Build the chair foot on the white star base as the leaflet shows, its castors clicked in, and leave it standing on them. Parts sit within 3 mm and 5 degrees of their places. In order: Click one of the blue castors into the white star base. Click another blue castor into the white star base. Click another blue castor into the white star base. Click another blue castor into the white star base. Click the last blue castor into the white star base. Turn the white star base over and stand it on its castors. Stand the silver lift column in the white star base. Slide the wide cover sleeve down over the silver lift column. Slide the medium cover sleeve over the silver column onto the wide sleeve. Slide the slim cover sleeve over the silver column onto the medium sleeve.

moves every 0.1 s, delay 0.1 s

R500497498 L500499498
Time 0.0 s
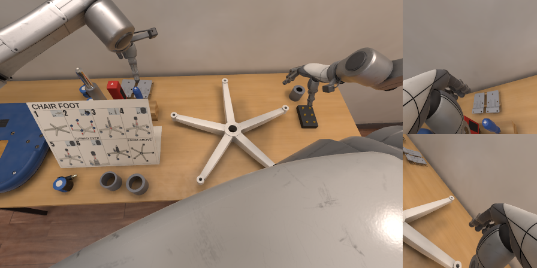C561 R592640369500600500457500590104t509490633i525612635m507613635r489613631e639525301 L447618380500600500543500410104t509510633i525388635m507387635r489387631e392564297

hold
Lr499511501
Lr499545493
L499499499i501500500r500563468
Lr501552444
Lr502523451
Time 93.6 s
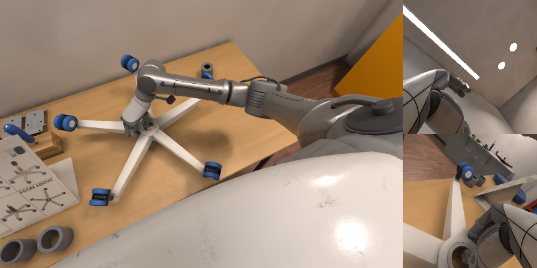C561 R448658341496600497427495432012t517540632i525568635m512568634r489546561e551611338 L394545322584493554502600509104t509510633i526387635m507388635r489457571e356580214

R504439509491502510500t507543473i494476488m493475486 L501490513500482491500
R504444509491505511500t507543473i495476489m492472485 L500490513499482491500
R506446509491506511500t507543473m495472484 L500490512497482491500
R507446508491506511500t508544473i503475489m501478488 L500491511496482491500
R507447508491505510500t508543473m501482491 L499492511494483492500
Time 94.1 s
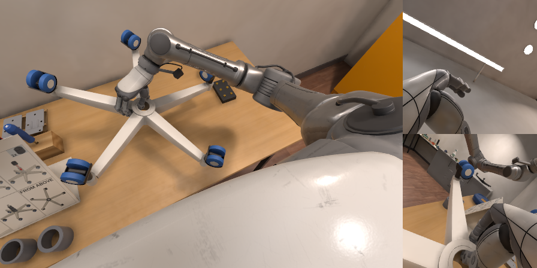C561 R449628344474594480428467439011t517540632i516569635m505566632r489546560e559606341 L392539332558483580516598510104t509510633i526387635m507388635r489457571e366601213

R507450507491502510500t507540475 L498494512492484492500
R506451509491502510500t507541474i504473487m499479489 L498497512490485492500
R507453509491503510500t507543473i504475488 L499499512489486492500
R508454508491504510500t508545472i503477489m499479489 L500501512486488492500
R508456507491504510500t508544472m495479488 L502503512484491492500
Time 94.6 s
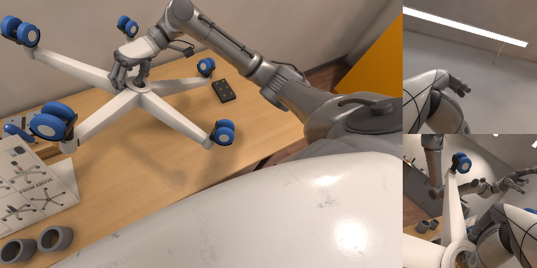C561 R451604348454582467433443452011t517538632i524564634m511567634r489546560e563606341 L390539340533491594528596499104t509510633i526387635m507388635r489457571e394626230

R507458508491503511500t508545472m493477486 L503507512483495493500
R506461508491503511500t509546472i494481491m493474485 L505510512482499495500
R506464508491505510500 L508512511482504496500
R506466506491505509500 L511514510484508498500
R507468506491505509500t510547471m498476487 L514515508487513500500e470485492
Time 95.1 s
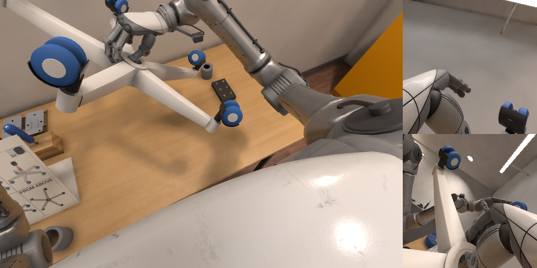C561 R453585352435563458446423467013t516536632i521563634m506568634r489546560e563608339 L392545347532518593537588470104t509510633i526387635m507388635r489457571e399627240

R508470506491504510500i501478489m500480489 L517515506491516501500e463481484
R508472507491503511500m501482491 L519514504495518502500e458476478
R507475507491503511500 L519514503498519503500e454469474
R506478507491503510500i500479490m500480489 L518514502502520503500e452461474
R506480506491503510500t511547471m498478488 L516514500505519503500e462465482
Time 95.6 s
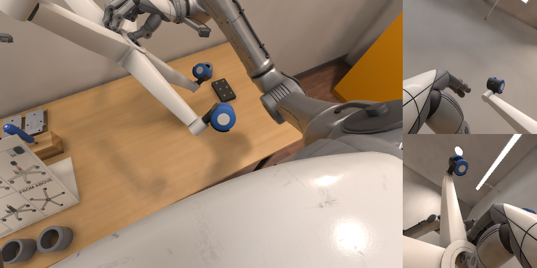C561 R456571356421541454461409486013t516536632i523562633m508568634r489546560e561614334 L402554350556530577521585451104t509510633i526387635m507388635r489457571e378614230

R507483506491504510500 L514513499507517502500e485485500
R507487506490504510500t511547470i504484493 L515510498510517502500
R508489506490504510500t511547471m500481490 L517509497512516503500
R508491506491504510500i503481491m500482490 L517509497514515503500
R506494504493503510500t511547471m498480489 L516510496515514502500
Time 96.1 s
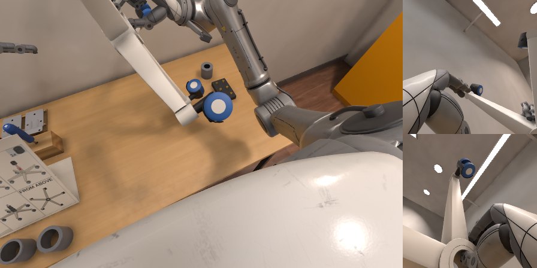C561 R458565360413518454478403504011t516537632i521563633m508566633r489546560e558620328 L410560350574524563505591460104t509510633i526387635m507388635r489457571e380615233

R504496503494502509500t512547470i500483492m496478487 L514510496516513501500
R503497502494502506500t512548470i501486494m495477487 L513511496517512501500
R502497500495501503500t512548470 L514512497517510500500
R502496499t512548470i501483492m499479489 L516512498518509500500
Rt512548470i502480491m501482491 L518511500517508500500
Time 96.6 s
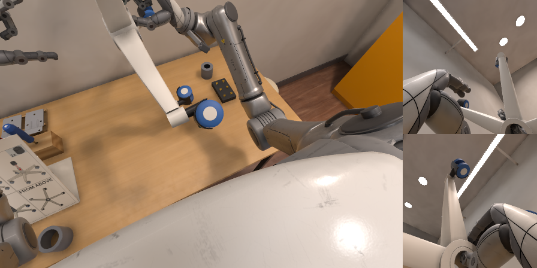C561 R460564363410499457493402516012t516536632i519563634m504565633r489546560e553626320 L418566347587508549497599490104t509510633i526387635m507388635r489457571e400624250

R502496498501500499500t512547470m502483491 L524512505512506500500
R501496498t512547470 L530511510507503500500
Rt512548470i501482492m499480489 L530506511e514500513
Rt507547472i500481490 L524501509501500500500e503497508
Rt507547472 L513499504e498496504
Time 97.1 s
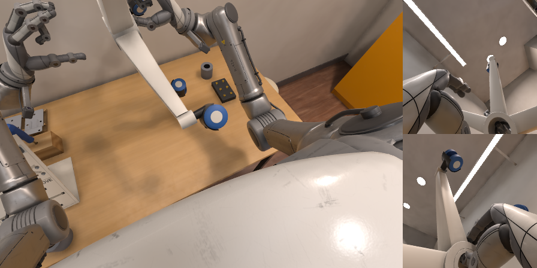C561 R460564363410500457493401516011t516536632i521560633m509567634r489546560e553626320 L430571351590500543497600507104t509510633i526387635m507388635r489457571e408625256

Rt507547472 L504499500500500500500
Rt507547472
Rt507547472m498482491
R501496498501500499500t507547472
Rt507548472
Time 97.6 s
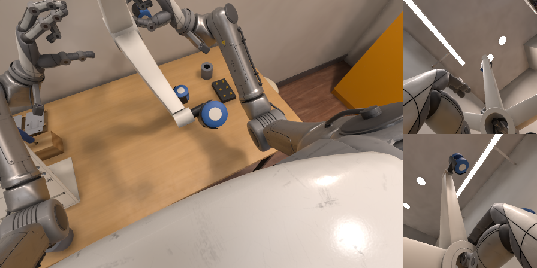C561 R460564363410500457493402516011t516535632i519559632m508565632r489546560e553626320 L433571353590500543497600507104t509510633i526387635m507388635r489457571e408625257

Rt507548472i502483492 L500498497
Rt507548472 L499498496
Rt507548472
Rt507548471
Rt507548471
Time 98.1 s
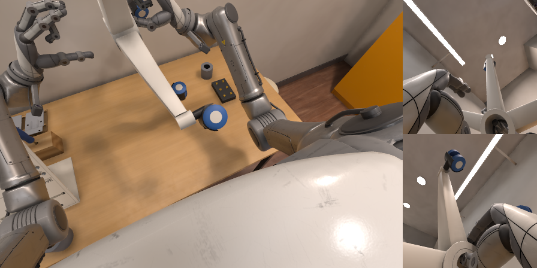C561 R460564363410500457493402516011t516535632i521559632m510565633r489546560e553626320 L433571352590500543497600507104t509510633i526387635m507388635r489457571e408625256

Rt507548472
Rt507548472 L505500500502500499500
Rt507548472 L513503504505498497500
Rt508548472 L521505509507497496500
Rt508548472m496481490 L528504512508498496500
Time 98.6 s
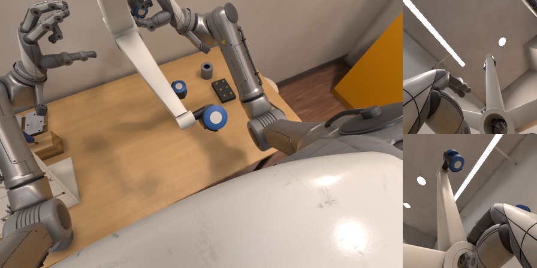C561 R460564363410500457493402516011t516535632i521559632m510565633r489546560e554626320 L436572354589495545500599511104t509510633i526387635m507388635r489457571e414626259

Rt508548472 L531501513506499497500
Rt508548472 L530498513503499498500
Rt508548472 L526497511
Rt508548472 L520496508e503496509
Rt508548472 L513496504e495496505
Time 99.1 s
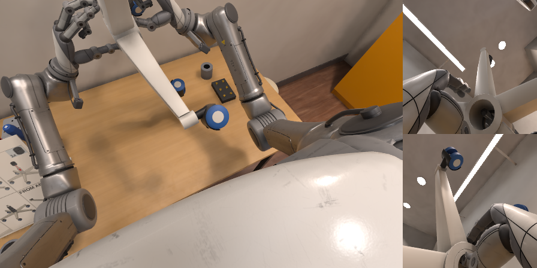C561 R460564363410500457493401516011t516535632i521558632m510565633r489546560e553626320 L450573361588488546504598518104t509510633i526387635m507388635r489457571e423626264

Rt508548472 L505498501
Rt508548471
Rt509548471
Rt509548471 L500498497
Rt509548471 Lt500497501i500506501m500504500
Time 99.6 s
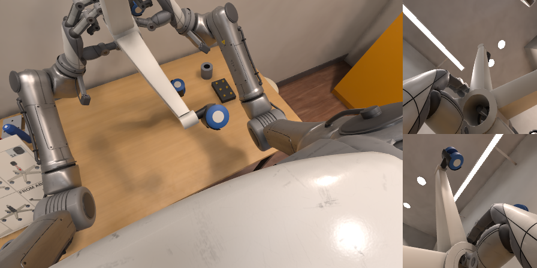C561 R460564363410500457493401516011t516535632i521558632m510565633r489546560e553626320 L452572362588489546504598518104t509510633i526387635m507388635r489457571e422626265

Rt509548471 Lt501494501i500509501m500507500
Rt509548471m495481489 Lt501491500i500511500m500510500
Rt509548471 Lt502490500i500510500m500510500
Lt502491500i500510500m500510500
Lt500501500i500511500m500511500
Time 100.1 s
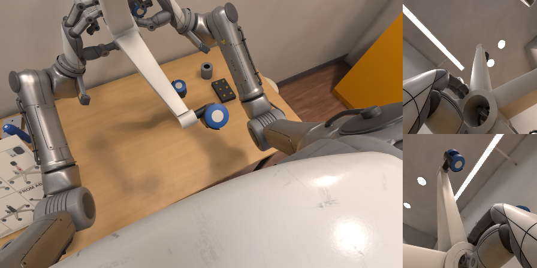C561 R460564363410500457493401515012t516535632i520560633m506565633r489546560e553626320 L452572362588489546504598517085t510501634i525400635m507400635r489457571e422626264

Li502513500m500511500
Rt507548472i502482491m499481490 Li501512500m500499500
Rt507548472 Li501512500
Rt507549471 Li501512500
Rt507549471 Li501512500
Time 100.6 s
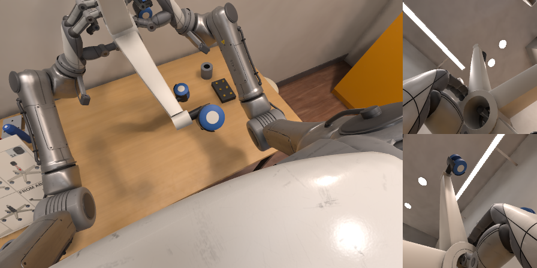C561 R460564363410500457493401514012t516534633i519559632m505565633r489546560e553626320 L452572362588488546505599516083t510505633i524407635m507403635r489457571e422626264

Rt507549471
Rt507549471 Li502512500
Rt507549471
Rt507549471
Rt507549471 Li501511500
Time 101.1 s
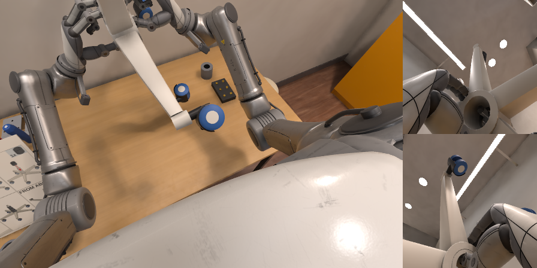C561 R460564363410500457493401514012t516534633i519559632m505565633r489546560e553626320 L452572362588488546505599516083t510505633i524410636m507403635r489457571e422626264

Rt507549471
Rt507549471
Rt507549471 Lt500490502i501502500m500504500
Rt507549471 Lt502466500i500513498m499515498r500499498
Rt507549471 Lt504444494i499525496m499525495r500500497
Rt507549471 Lt505436488i499532494m499528493r500500497
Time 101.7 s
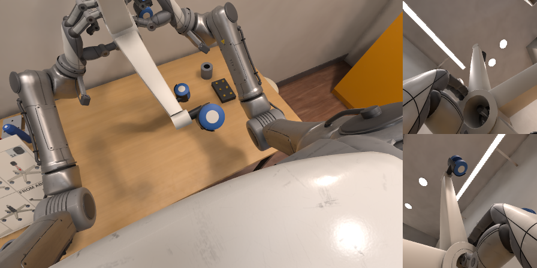C561 R460564363410500457494401514012t516534633i519559632m505565633r489546560e553626320 L452572362588488546505599516077t510501634i523410635m507405635r489456570e422626264

Rt507549472 Lt505439488i501528495m499530493r500500497
Rt507549472 Lt505438486i501528494m498531492r500500497
Rt507549471 Lt505438486m498531492r500499497
Rt507549471 Lt505438486r500499497
Rt507549471 Lt504439486i501528494r500499497
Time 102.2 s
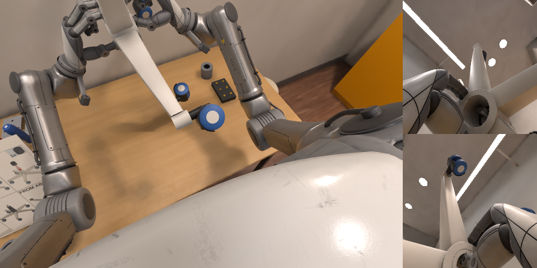C561 R460564363410500457494401514012t516534633i519559632m505565633r489546560e552626320 L452572362588489546504599516073t511499634i522413635m508406635r489456564e422626264

R500499498t503530488i502489495m501489495 Lt504439486r500499497
Rt500503500i500499500m500499500 Lt504439486
Rt500499500i500501500m499500500 Lt504439486r500499498
Rm499501500 Lt504440486r500499499
Rt501506498i499503500m499502500 L501496498t504439485i500523495r500499499
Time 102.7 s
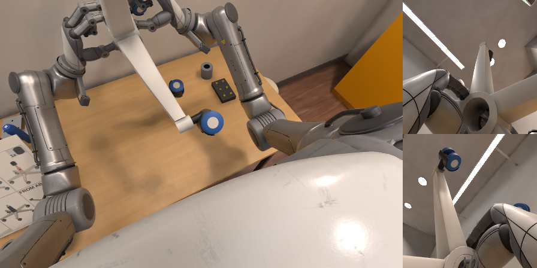C561 R460564363410500457493401515021t514525634i519560632m505566633r489546560e553626320 L452573362588490546503599517069t511498634i524417635m509408635r489454561e422626264

Rt501506498m500502500 Lt504439485i500522495
Rt501504499i499505501m499506501 Lt504439485
R500498498500500500500t500500499i502512502m501513501r500498505 Lt504438486
Rt500497500i504517503m501517502r500497507 Lt504438486
Rt499497500i504515502m502511501r500498507 Lt504438486i500520495
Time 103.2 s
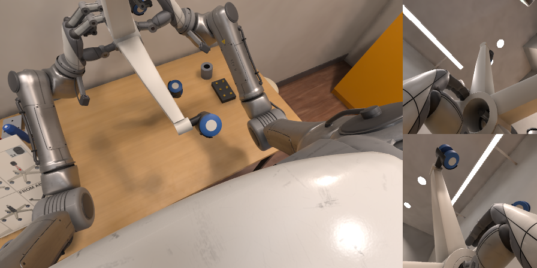C561 R460564363410500457492401515039t514521633i520573634m505579634r489544565e553626320 L452573362588490546502599517069t510499634i524419635m510409635r489454560e422626264

R500499497i504508501m501503501r500500506 Lt504438486
Rt500499501i503503500m501498500 Lt504438486
Ri503501500 Lt504438486
Lt504438486
R501498498t500501500i501501500 Lt505438486
R503498499 Lt505438486
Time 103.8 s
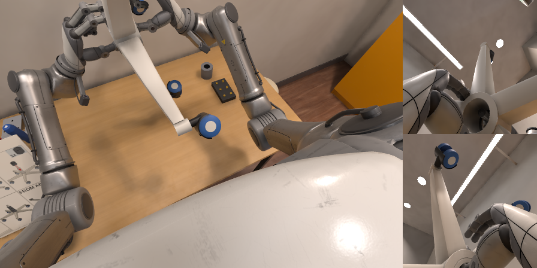C561 R460564363410500457492401515046t513519634i526581635m507582635r489544571e553626320 L452573362588491546501598517069t510500634i525419635m510409635r489454560e421626264

R508497502 Lt505438486
R516496505 Lt505438486
R525495509e514495507 Lt505438486
R533494513 Lt505438486
R539493517t501506499 Lt505438486
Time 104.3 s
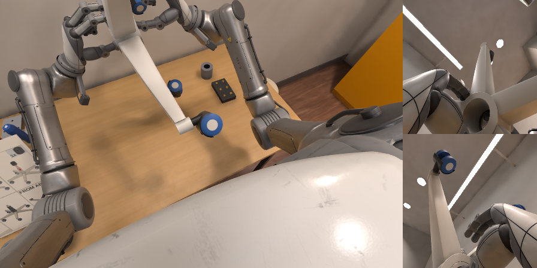C561 R466563365410500457492401515050t513516634i526582635m507582635r489544571e557625321 L453573362588490546502598517069t510500634i525419635m510409635r489454560e422626265

R544492519t500502500 Lt506437486i499522494m496526493
R548491520 L500495498500500499500t506437486
R550490521t500499500e523487511 L500494498499500501500t506437486e490495501
R549488521e523484513 L500493498498500504500t506437486e479492499
R549485521e521483514 L499491498496500507500t506437486e472489499
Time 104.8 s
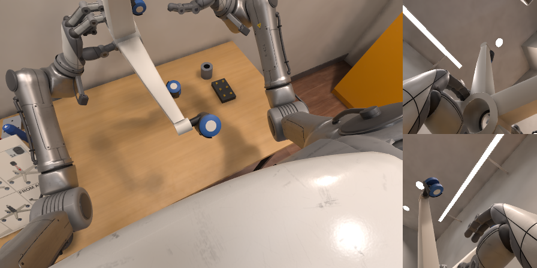C561 R492559377410500457492401515045t514520634i526582635m507582635r489544571e571619326 L452573362589494546498599516069t510500634i525419635m510410635r489454560e416624264

R547481520e518482515 L499491498495500509500t506437486e472488500
R546478520e511482516 L499491498494500511500t506437486e476488502
R545477519e503483516 L499492498494500511500t506437486e482488504
R542478518 L499493499494500511500t506437486
R536480515 L500495499494500511500t506437486
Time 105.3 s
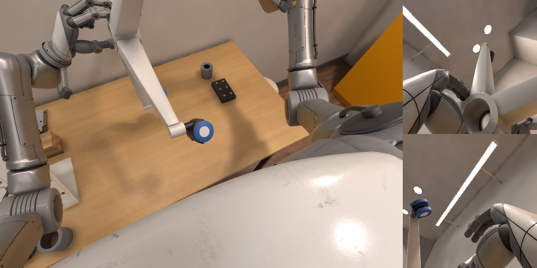C561 R517550389410500457492401515046t514520634i526582635m507582635r489544571e578610333 L452572363587518545477597506069t510500634i524419635m510410635r489454560e403618264

R529483511 L500498499494499512500t506437486
R519488506e499490510 L500499499495499512500t506437486
R508493501 L499500499494500512500t506437486
L500501499494500511500t506437486
R499498498 L500504499494500511500t506437486
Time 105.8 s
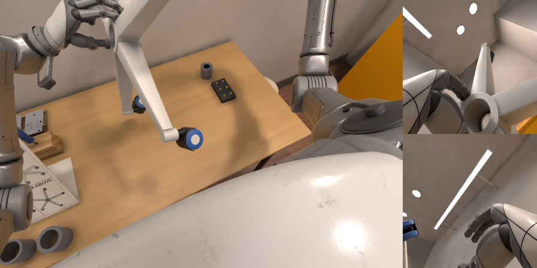C561 R527544394410500457492401515046t514520634i526582635m507582635r489544571e579606336 L453575364579544542454588495069t510500634i524419635m510410635r489454560e391609265

L501506499494500512500t506437486
L501506499494500512500t506437486
L501508500494499512500t506437486
L501510500494499512500t506437486
L501511500494500513500t506437486
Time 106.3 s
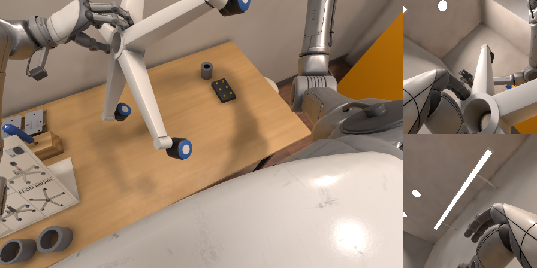C561 R528544394410500457492401515046t514520634i526582635m507582635r489544571e579606336 L453581365568564537436576486069t510499634i524419635m510409635r489454560e386602267

L501511499494500513500t506437486i499522494
L501513499494500512500t506438486
L502514499494500512500t506438486m496526492
L503514500494500513500t506438486e496482511
L502515501494499513500t506438486
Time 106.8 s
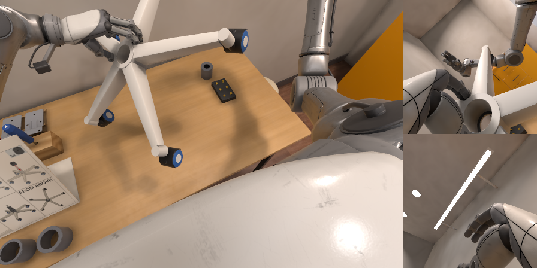C561 R527544394410500457492401515046t514520634i526582635m507582635r489544571e580606336 L454593366548584527418554478069t510499634i524419635m510409635r489454560e382592272

L502516501494499513500t506438486
L502517500494500513500t506438486
L503517500494500513500t506438486
L503517500493500513500t506438486
L503518501493500513500t506438486
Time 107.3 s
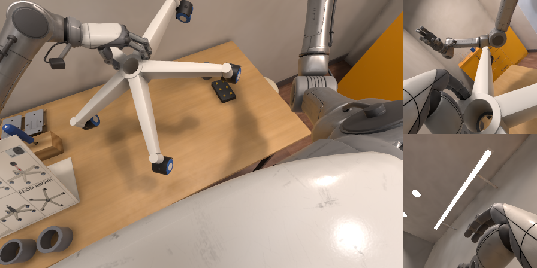C561 R527544394410500457492401515046t514520634i526582635m507582635r489544571e580606336 L455605367525595517408529473068t511498634i524419635m510409635r489454560e384587278

L503519501494500514500t506438485
L504520500494500514500t506439485
L504519500494500514500t505439485
L503521500494500511500t505439485
L502526500496500507500t505440485
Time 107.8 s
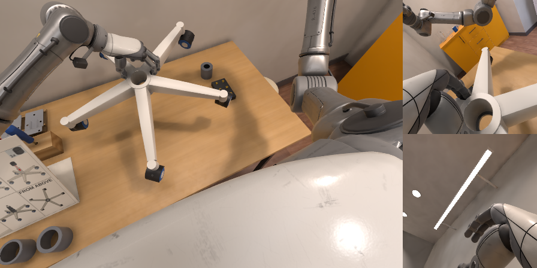C561 R527544394410500457492401515046t514520634i526582635m507582635r489544571e579606336 L456619368501600506404503472068t511497634i524417635m510407635r489454560e389584285

L500527498498500504500t505440485
L500522497t505440485
L500511498t505440485
L500501498t505440485
Lt505441485
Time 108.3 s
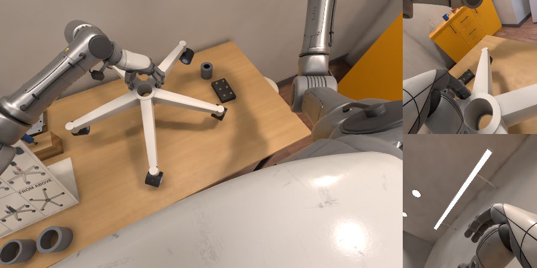C561 R527544394410500457492401515046t514520634i526582635m507582635r489544571e580606336 L456633368497600503404498472068t511496634i524416635m510407635r489454560e392588284

Lt505441485
Lt505441485
Lt505441485
Lt505441485
R499498496 Lt505441485
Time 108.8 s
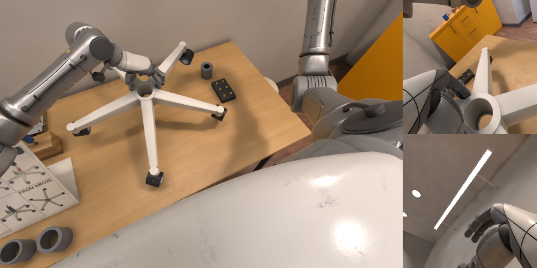C561 R527544394410500457492401515046t514520634i526582635m507582635r489544571e579606336 L456633368497600504404498472068t511496634i524416635m510407635r489454560e392588284

R498498494 Lt505441485
Lt505441485
Lt505441485
Lt505441485
Lt505441485
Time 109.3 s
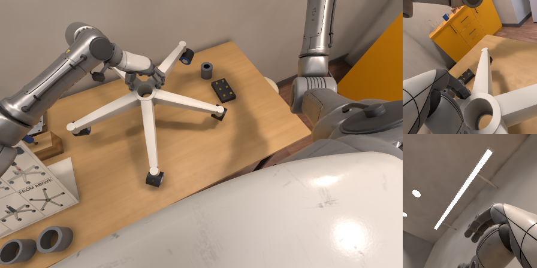C561 R527544393410500457492401515046t514520634i526582635m507582635r489544571e579607336 L456633368497600504404498472068t511496634i524416635m510407635r489454560e392588284

L501496498t505441485
L502505497500500500500t505441485
L503513496t505441485
L502516496t505441485
L502514497500500499500t505441485
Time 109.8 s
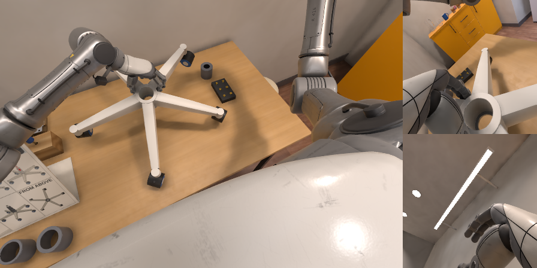C561 R527544393410500457492401515046t514520634i526582635m507582635r489544571e579607336 L457639368497600504404498472068t511496634i524416635m510407635r489454560e394591283

L500512498t505441485
L500511498t505441485
L500510498501500500500t505441485
L500511497t505441486
L500511497t505441486
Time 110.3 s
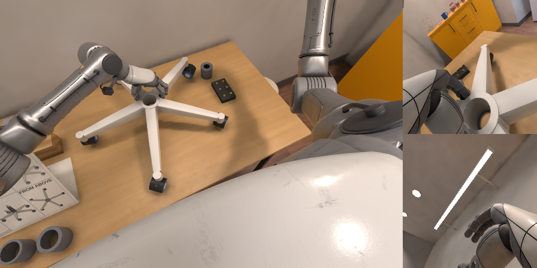C561 R527544393410500457492401515046t514520634i526582635m507582635r489544571e579607336 L457648368498600503404499472068t511496634i524416635m510406636r489454560e396596282

L500508498t505441486
L500502499t505441486
L500499498t505441486
L500499498501500501500t505441486
Lt505441486
